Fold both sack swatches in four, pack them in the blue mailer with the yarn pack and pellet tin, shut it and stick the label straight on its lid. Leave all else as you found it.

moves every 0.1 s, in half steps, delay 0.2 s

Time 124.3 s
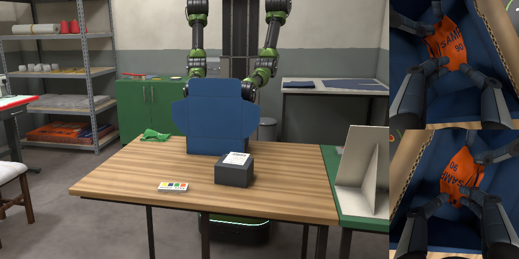C519 R513635615538587469527458414021t500480645i512519647m488519647e502572706 L538635609452587491565542563022t500520645i512481646m488481647e592572683

R498404523428516496500 L502404521438484538500
R478414536442514499500 L482414538452488529500
R449428553460510499500 L456426557467492521500
R418456569479506500500 L426452576484498512500
R395484580489504501500 L405478589493502507500
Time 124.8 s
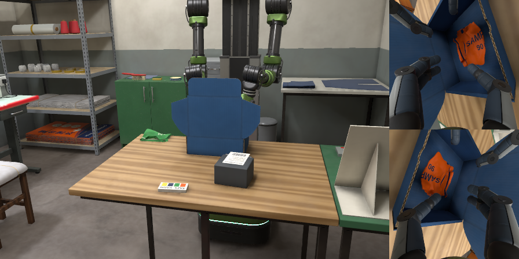C519 R512616618535565433520425437051t500465645i512534647m488533647e503581732 L537617612437566458548575546051t500535645i512466646m488466647e602581705

R385506588494504503500 L396500597
R384518592497504503500 L393512603502504504500
R387524595497506503500 L397520607502502504500
R390528597497506503500 L400526610
R394530601497506503500 L403530609499500504500
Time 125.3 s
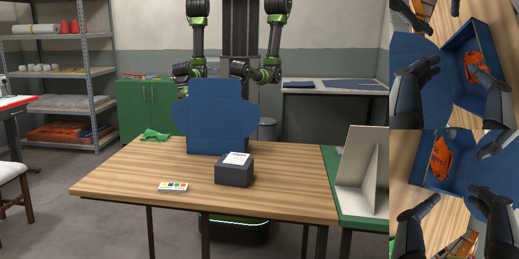C519 R492614633532561427519421442051t500465645i512534647m488533647e503583746 L519613629435561455545579542052t500535645i512466646m488466647e602582712

R397532604497506503500 L403534609
R400534607497508503500 L403538609496498504500
R402538608497508503500 L405542608496496504500
R405542611496508502500 L403544607495494506500
R406544609493508502500 L402548602492492506500
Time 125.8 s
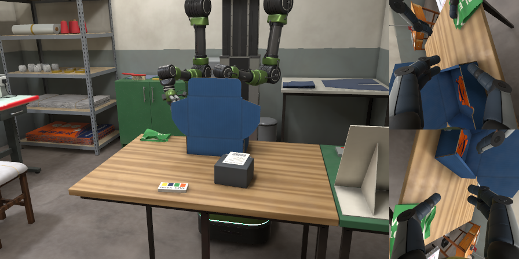C519 R471620653528559425518420443051t500465645i512534647m488533647e509583755 L500620649434559454543580542052t500535645i512466646m488466647e600582715

R407548608492506500500 L397550596489492506500
R409550601489504501500 L395552589486490506500
R412550588486502498500 L400550574485492505500
R418546572484502497500 L409544561485492505500
R430538553484500497500 L426534546486494503500
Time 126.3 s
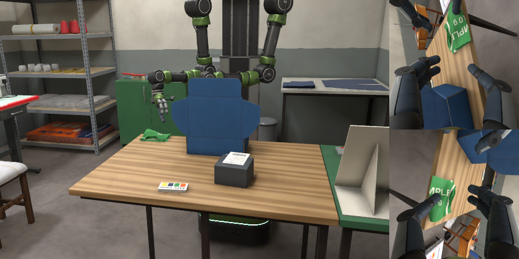C519 R453629673526555421516416447051t500465645i512534647m488533647e513582754 L480629667435554446537584539052t500535645i512466646m488466647e590580716

R445528537487500499500 L444524535489496503500
R466516523 L467514521
L484506512496500502500
hold
R500498503500500500500
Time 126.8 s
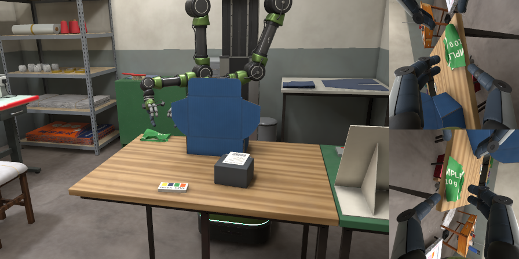C519 R441636681527547416514412455051t500465645i512534647m488533647e508583751 L467636675436548440534588533052t500535645i512466646m488466647e581577717

hold
hold
hold
hold
R503498500 L504500498
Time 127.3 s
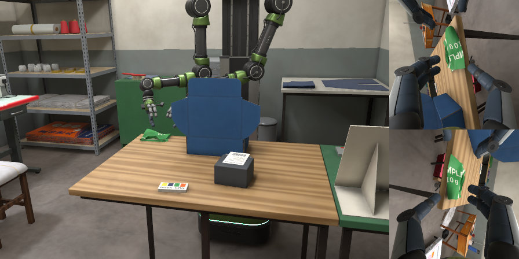C519 R440636682527547416514412455051t500465645i512534647m488533647e508583751 L467636675436547439534588532052t500535645i512466646m488466647e580577717

R504498498
hold
hold
L504498501
hold
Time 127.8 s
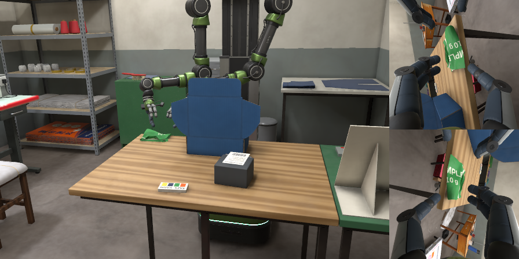C519 R440636681527547416514412455051t500465645i512534647m488533647e508583751 L467636675436547440534588532052t500535645i512466646m488466647e580577717

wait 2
R497504489503500503500t500495500i500505500m500506500 L498506487503500497500t500505500i500495500m500495500
R492514473507500504500 L496514472505500494500
R484526455514500505500t500495500 L489526452509500490500
R479540443519500506500 L487538440513500485500
R476554437524500509500 L484554434517500481500
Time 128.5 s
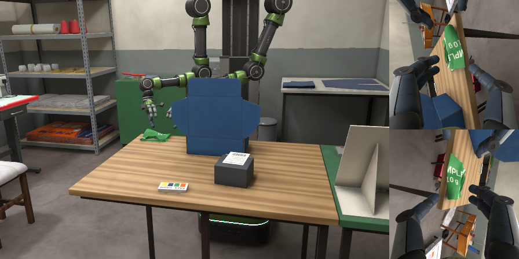C519 R440636680526548416515412454057t500462645i512537647m488537647e507583750 L467637673436548440535588533058t500538645i512463646m488463647e579577716

R476564437527500509500 L486566436520500478500
R481568450523500507500 L490570448516500482500
R487566464 L495566463511500488500
R493556480509500502500 L500556479
R500542492 L502542491
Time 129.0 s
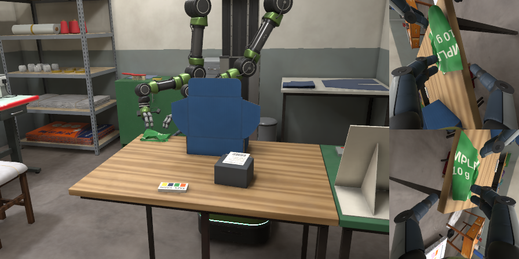C519 R435649668524562425519422441061t500460645i512538647m488539647e496582744 L464649661443562446546578542061t500540645i512462646m488462647e563568707

R501526499 L503524497
hold
hold
Rm500499500
Ri500498499
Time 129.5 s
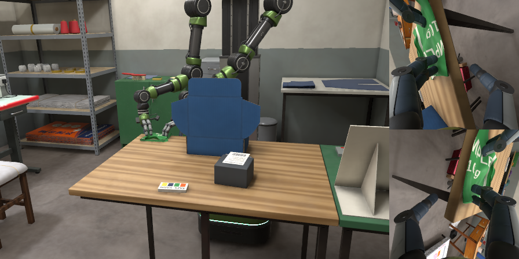C519 R434656666524564427519423439062t500460645i512540647m488540647e494582742 L463656659444564447547577544061t500540645i512461646m488461647e558564705

hold
Rt500501500i500497500m500497500 Lt500499500
R503498506t500504500i500497500 L503498506t500496500i500503500m500503500
R506498511t500503500 L505498513t500497500
R508496515m500498500 L505496515t500497500
R509496517t500506499i500494499m500494499 L505496518t500494499i500506499m500506499
R508494518t500502500i500495500m500495500 L505494518t500499500i500501500m500501500
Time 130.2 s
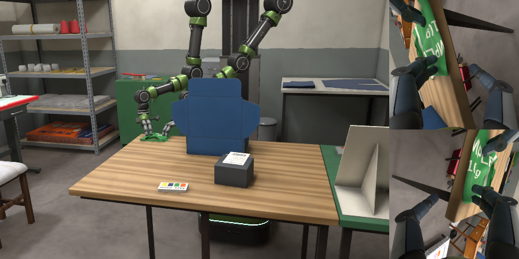C519 R434656667524564427519423439060t500463645i512540647m488540647e494582743 L464656659444564447547577544059t500537645i512461646m488461647e559565705

R508494518t500503500i500495500m500495500 L505494518t500495500i500504500m500504500
R508494518i500495500m500495500 L505494518t500499501
R509494517t500503500i500495500m500495500 L504492517t500497500i500505500m500505500
R509494517t500503500i500495500m500495500 L504494517i500505500m500505500
R508492515499500501500t500505500i500495500m500495500 L504492517t500495500i500505500m500505500
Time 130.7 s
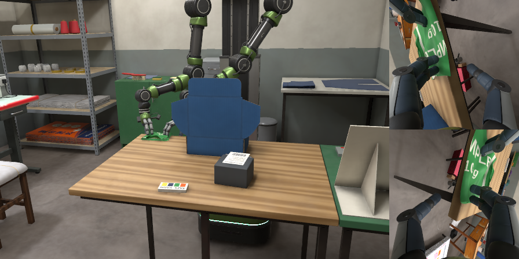C519 R435655670524564427519423439052t500466645i512536646m488536647e497582744 L464655663444564447547577544051t500533645i512464646m488465646e561567707

R506488511491500498500i500495500m500495500 L502488513495500506500i500505500m500505500
R506484505483500495500t500505500i500491500m500495500 L500484508489500512500t500495500i500505500m500505500
R507482501477500493500t500505500i500495500m500495500 L499482504484500518500t500496500i500505500m500505500
R506482500474502493500i500492500m500491500 L496482502481500521500t500495500i500505500m500505500
R506486500473500491500t500504500i500495500m500494500 L497486503480500522500t500495500i500505500m500505500
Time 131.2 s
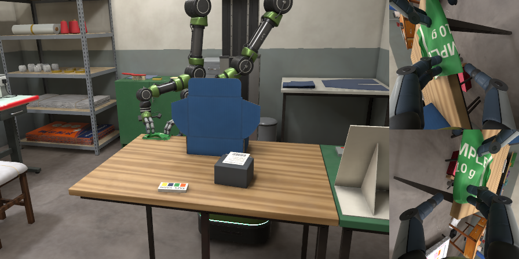C519 R436653672525560424518420442040t500472645i512529647m488530647e499583746 L464653665443561445545579541039t500527645i512471646m488471647e565570710

R506490500471500493500t500504500i500495500m500491500 L496488502478500524500t500495500i500508500m500508500
R506494500470500492500t500504500i500495500 L499494501480500522500t500495500i500505500m500505500
R506496500473500491500t500504500i500495500m500494500 L499496501480500522500t500496500i500505500m500505500
R504496501481502494500t500504500i500495500 L500498503i500505500m500505500
R501496501489502498500t500503499i500498499m500497499 Lt500497499i500503499m500503499
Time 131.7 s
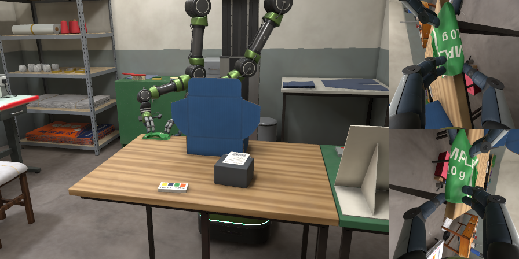C519 R437651672527544414513410458025t500478645i512521647m488520647e499583747 L463651665435544438532590530024t500520645i512479646m488479647e569572712

Rt500502500i500498500m500499500 L501498501496500504500t500499500i500503500m500503500
R503498500497500500500t500503499i500498499m500497499 L501498501t500497499m500502499
Rt500502501i500498501m500497500 Lt500498501i500502501m500502501
Rt500503500i500496500m500495500 Lt500496500i500504500m500504500
R501498501t500503501 Li500505500
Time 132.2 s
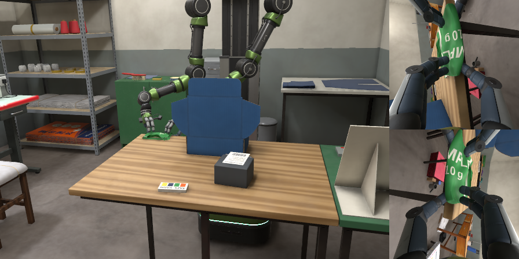C519 R438650671528537411511407464017t500482645i512517646m488516646e498583747 L463651665433538436527593526017t500517645i512483646m488483646e570573713

Rt500504500i500495500m500496500 Lt500495500i500505500m500505500
Rt500504500i500496500m500495500 Li500505500m500505500
Rt500505500i500496500m500495500 Lt500496500i500505500
Rt500505500i500495500m500495500 Lt500496500i500505500m500505500
Rt500504500i500495500m500495500 Lt500495500i500505500m500505500
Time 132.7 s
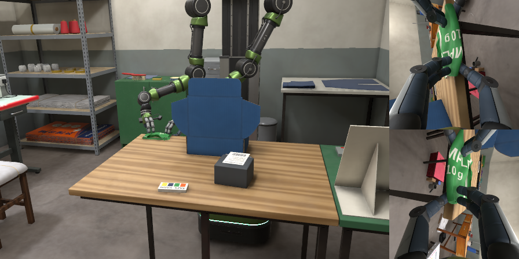C519 R437650671528537411511407465006t500487645i512512646m488510647e498583747 L463651665433537436527593526005t500511645i512489647m488489647e570573713

Rt500505500i500495500m500495500 Li500505500m500505500
Rt500505500i500495500m500494499 Lt500495500i500506500m500506500
Rt500506500i500494500m500493499 Li500508499m500507499
Rt500502499i500493499m500497499 Lt500498499i500506499m500508499
Ri500492498 Lt500492497i500507497m500507497
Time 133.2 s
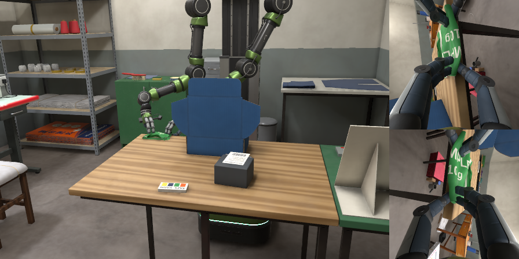C519 R437650671528537411511407465000t500491647i512508648m488508648e498583747 L463650665433537436527593526001t500510647i512492649m488492648e570573713

Rt500510496i500492497m500491497 Lt500486494i500511495m500510495
Rt500515494i500490495m500488495 Lt500481491i500514493m500514493
R503498500t500519491i500487493m500485493 L503498500i500515493
R501482496503500500500 L503482497501500499500
R501460490504500501500i500487494 L501460490503500497500
R498428482507500501500t500517492 L498430482505500494500
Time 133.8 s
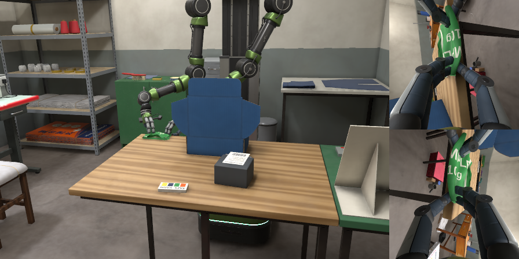C519 R438650671528537411511407465000t500491647i512507648m488508648e498583747 L463650665433537436527593525000t500509647i512492648m488492648e570573713

R496400475509500502500m500486494 L496402475507500493500
R494374471510500504500 L496376472508500491500
R496358469510500504500 L497360468508500491500
R504352463509500502500 L504350463
R516350458 L516350458504500496500
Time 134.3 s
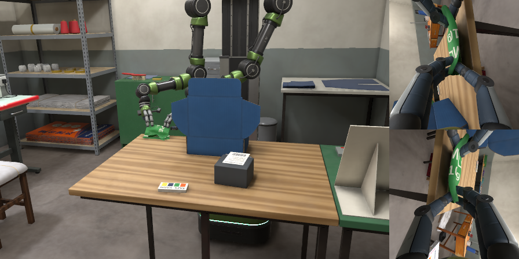C519 R437637668527541413512409460000t500492646i512507648m488507648e500583747 L462637661434542437530591528000t500508646i512493648m488493648e574574713

R536356452500498500500 L536358452500500500500
R555366445493498499500 L557368446496500504500
R578386438491498498500 L579388437493500507500
R596410430491498498500 L597408429493498507500
R611442420 L612442418
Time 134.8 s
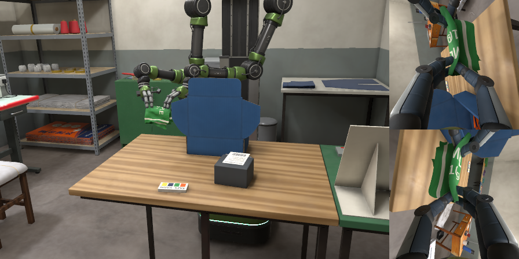C519 R441608658527544414513410458000t500492646i512507648m488507648e500583746 L466608652435544439532590530000t500508646i512493648m488493648e579576710

R620468412 L622470413
R626488409496500499500 L626490409
R629498409 L629498409
R630502410 L629500409
R632502409 L632502409
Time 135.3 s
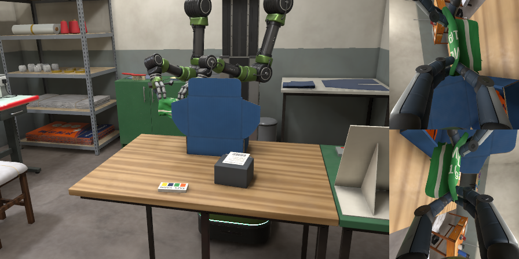C519 R460598644527542413513409460000t500492646i512507648m488507648e502583747 L485598638434541437530591529000t500508646i512493648m488493648e590579710

R632504409 L630502410
R630504407 L630502407
R630506407 L629502409
R627504410500498500500 L627502410
R619504416 L618502418
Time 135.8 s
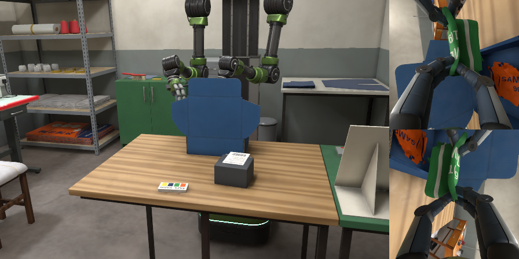C519 R484598626527541413512409461000t500492646i512507648m488507648e503583745 L510599620434541438529591529000t500508646i512493648m488493648e600581710

R607504427 L606500428
R586502441 L585500442
R564502456 L564500456
R541502473 L541500473
hold
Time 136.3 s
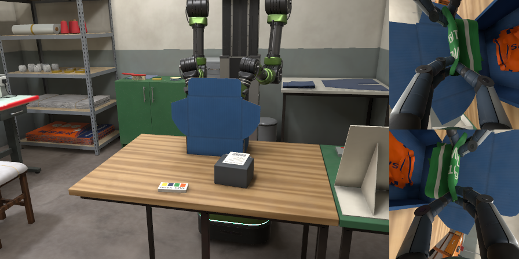C519 R506599610528541413512409461000t500492646i512507648m488507648e503582735 L531599604434541437529591528000t500508646i512493648m488493648e603581708

R508500497
hold
hold
hold
hold
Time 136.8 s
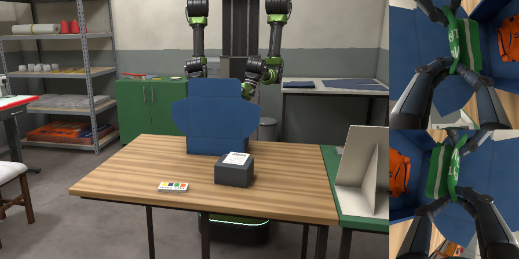C519 R511599607528541413512409461000t500492646i512507648m488507648e503581732 L537600600434541437529591528000t500508646i512493648m488493648e604581706

L500498503
hold
R497500503
L500498503
hold
R500498503
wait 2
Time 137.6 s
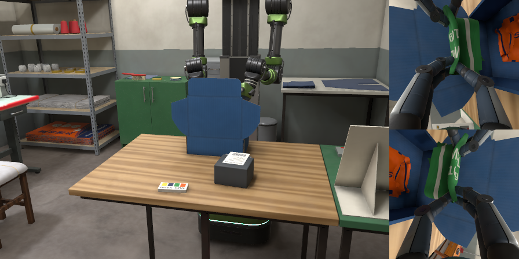C519 R511600607528541413512409461000t500492646i512507648m488507648e503581732 L536600600434541437529591529000t500508646i512493648m488493648e604581706

hold
hold
hold
hold
hold
hold
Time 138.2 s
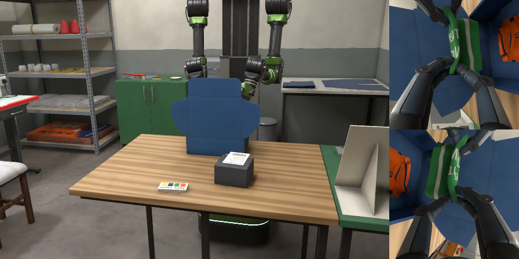C519 R511600607528541413512409461000t500492646i512507648m488507648e503581732 L536600600434541437529591529000t500508646i512493648m488493648e604581706

hold
R497512489504500501500 L497512489504500496500
R493526472511500502500 L493526472508500491500
R488546454522498506500 L488546454515500484500
R486564444529498507500 L485564443522502479500
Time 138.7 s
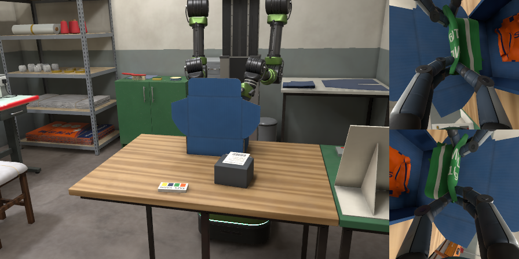C519 R511601606528542414513409460000t500492646i512507648m488507648e503581730 L536601599435543438531590530000t500508646i512493648m488493648e603581705

R486580447537494510500 L486580447529506475500
R490590461544490508500 L490590461536510473500
R497588486548486506500 L498588485540514474500
R502582510550486502500 L505582510543514474500
R509574538551486500500 L510574536544514475500
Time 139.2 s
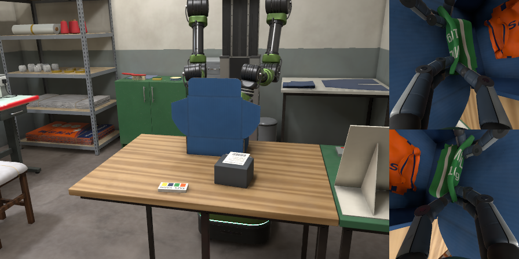C519 R509615597529560425518420443000t500492646i512507648m488507648e502577716 L533615590440560448544580542000t500508646i512493648m488493648e597577692

R514566556551486500500 L515566557544514475500
R517562567552486499500 L517560567546514477500
R517558570552486499500 L519558571548514476500
R516556566551488498500 L517556564547512478500
R516554560549490496500 L516554560546510479500
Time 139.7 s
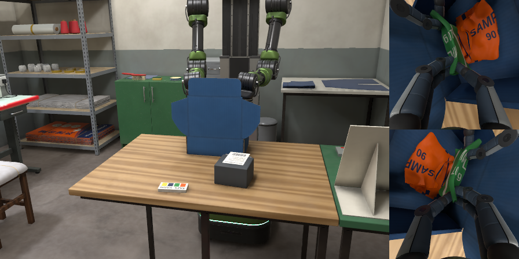C519 R511631606535583455525446420000t500492646i512508648m488507648e502571703 L536631600448582477561554558000t500508646i512493648m488493648e591570680

R512546549542494498500 L512546549539506481500
R510536539534496498500 L510536539530504484500
R505524524523496499500 L505526524519504491500
R500516508 L503516508
R497512494 L500510494
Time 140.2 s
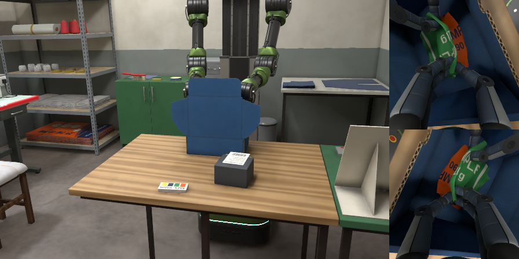C519 R514640616538591481529469410000t500492647i512508648m488506647e502566696 L538640609458591501568531566000t500508646i512493648m488493648e587565673

R494508486 L498506485501500499500
R492504479 L496504480
R493500478 L496500478m500513494
R493496480t500510494i500492495m500493496 L496498480t500490494i500509495m500508495
R495494487t500499498i500501498m500503499 L497494486t500501498i500498498m500498498
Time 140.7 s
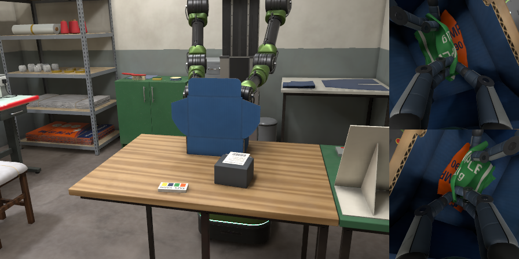C519 R513642614538591483530471409000t500492647i512508648m488506647e502563691 L538642608459591504569529566000t500508646i512493648m488493648e586562669

R495492493t500491499i500508499m500510499 L498492493t500509499i500491498m500491499
R499492499t500489500i500509500m500511500 L500490497t500510500i500491499m500489500
Ri500509500m500510500 Lt500509501i500492500
Rt500496500i500504500m500505500 Lt500504500m500495500
Rm500501500 Lt500501500m500499500
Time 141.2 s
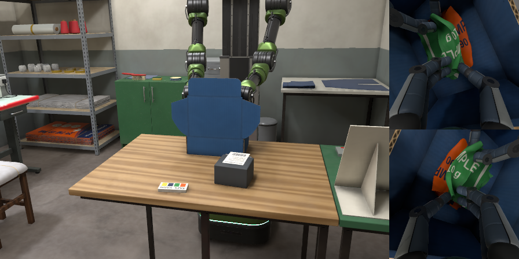C519 R512641611538591483529471409016t500483646i512516647m488516647e501560688 L537641605459591503569529566016t500517645i512484647m488484647e584559666

hold
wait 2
R500486503494502500500 L502480504493500505500
R500474506490502499500 L502460507486498509500t500504500i500496500m500496500
R500460508482502499500 L505442513471496517500t500513500i500488500m500487500
R502452510474502498500 L507430520460494523500t500521500i500480500m500479500
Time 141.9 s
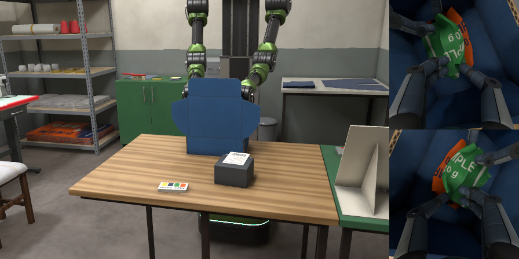C519 R512640611538591481529469409018t500482645i512517647m488517646e501562690 L537639605457590501569531566019t500519645i512482647m488483647e586562669

R502446515466504499500 L508422527449492529500t500524500i500476500m500475500
R504442517459506498500 L508414529441488535500m500482500
R505438521453508498500 L510410531438484538500
R504438522450508498500 L511410532437484534500
R504438522450510498500 L515424525444486508500
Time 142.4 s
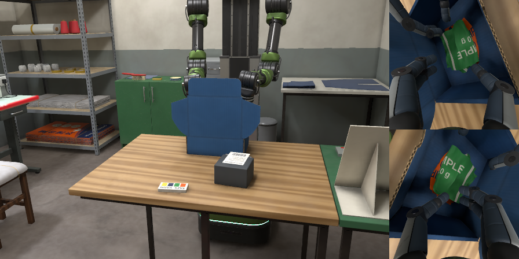C519 R513631613538585464527453416018t500482645i512517647m488517646e502570703 L538626608445579475558559556069t500544646i512458647m488458647e595574687

R504442522453510498500 L519442515455488478500
R504450520459510498500 L529454504470486459500
R504458517464508497500 L538460497482484451500
R502466513472508499500 L540470488488486457500
R502474510477506498500 L536478481491488465500
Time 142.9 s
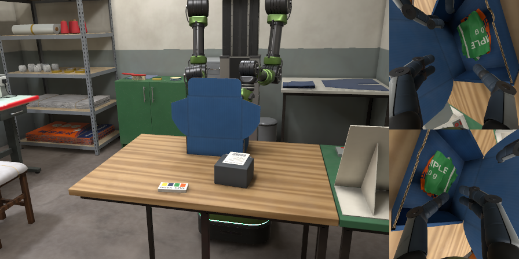C519 R513620616536570438521429433018t500482645i512517647m488517646e503579723 L542613610450569447557572540073t500546646i512456647m488456647e602581706

R502482507 L523488483
hold
L506496497498498496500
L503498500
R501498501
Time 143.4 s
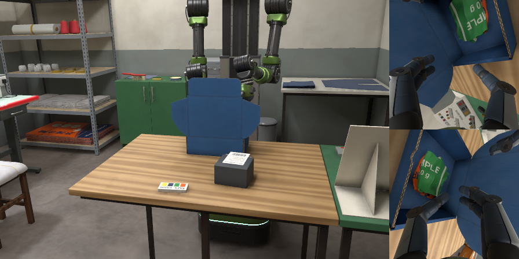C519 R514615617534561429519421441018t500482645i512517647m488517646e503581732 L548610607467574441567562540073t500546646i512456647m488456647e599580703

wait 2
B500498501
B500494502
B501489504
B501483506
B501478507
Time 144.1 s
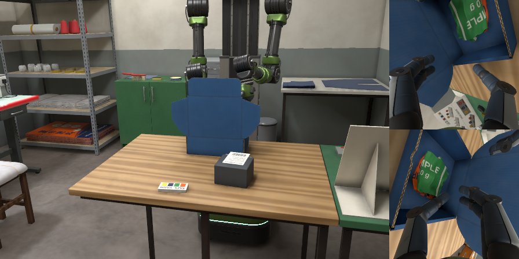C519 R514615617534561429519421441018t500482645i512517647m488517646e503581732 L548610607467574441567562541073t500546646i512456647m488456647e599580704

B501474509
B502470510
B502466512
B503461514
B503457516
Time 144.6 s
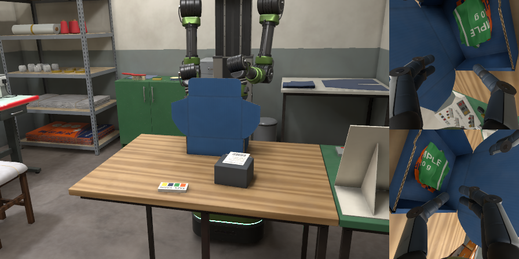C519 R505615618536561430521421442018t500482645i512517647m488517646e489581732 L539610609469574440566562543073t500546646i512456647m488456647e586580708

B503453517
B503449518
B503446519
B504442520
B504439521
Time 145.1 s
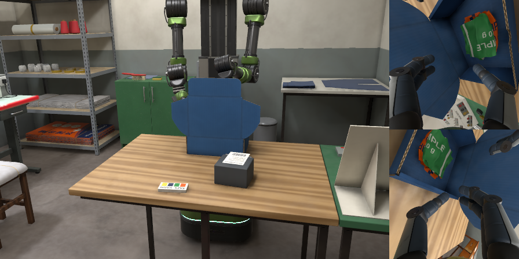C519 R490615619540561432524421443018t500482645i512517647m488517646e466581732 L525610612473574438563562546073t500546646i512456647m488456647e564580713

B505436522
B504434524
B505431525
B505429525
B505427525
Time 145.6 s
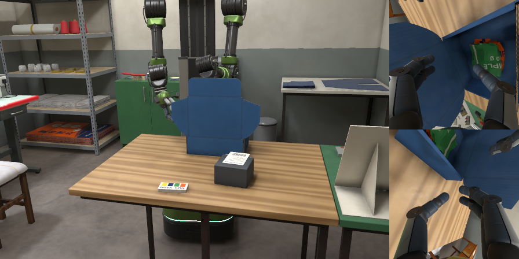C519 R471615618545561435528421445018t500482645i512517647m488517646e442581730 L506610614477574436560562551073t500546646i512456647m488456647e542580717

B505425526
B505424527
B506423527
B506423527
B506422528
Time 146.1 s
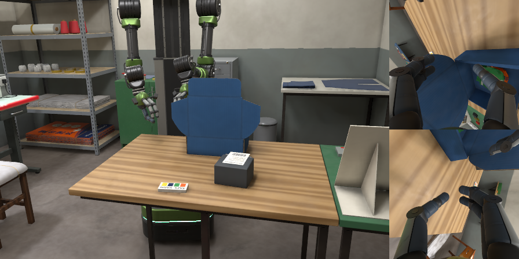C519 R444615616551561440533421448018t500482645i512517647m488517646e401581723 L480610615484574434554562557073t500546646i512456647m488456647e501580722

B505422528
B505422528
B506423527
B506423527
B506424526
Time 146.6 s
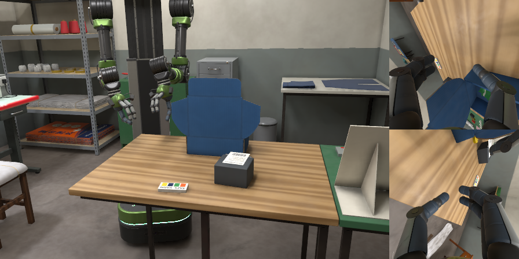C519 R419615611557561445538421452018t500482645i512517647m488517646e365581713 L455610614491574433548562562073t500546646i512456647m488456647e465580722

B505426526
B505428526
B505430525
B505432524
B504434523
